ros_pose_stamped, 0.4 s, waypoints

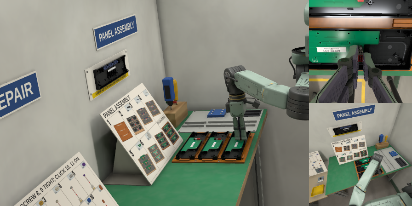R 480 141 34, -1 0 -100, 13 -99 0, 7. Base. Camera -59 1842 694, 45 -85 -27, -89 -44 -13
pose: {position: {x: 0.4802, y: 0.1409, z: 0.0336}, orientation: {x: -0.998, y: -0.066, z: 0.005, w: 0.000}}
gripper: {position: 0.0068}
base: {forward: 0.0000, left: 0.0000, turn_left: 0.000}

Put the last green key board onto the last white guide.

pose: {position: {x: 0.4808, y: 0.1410, z: 0.0336}, orientation: {x: -0.998, y: -0.066, z: 0.004, w: 0.001}}
gripper: {position: 0.0129}
base: {forward: 0.0001, left: 0.0000, turn_left: 0.000}
